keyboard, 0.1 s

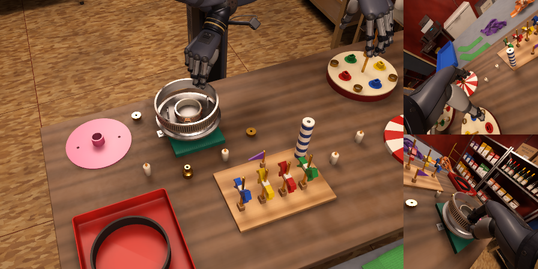R -14 737 825, -16 94 -31, -43 -35 -83, 0, tips 15 42 124, 23 54 125, 6 54 126, -10 42 56, -22 41 51. L 363 585 806, 0 100 0, -36 0 93, 96, tips 15 12 123, 21 -106 124, 4 -106 125, -13 -107 122, -28 -104 102. Base. Camera 833, -1 76 65, 100 2 0

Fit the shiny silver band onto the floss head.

R> f2
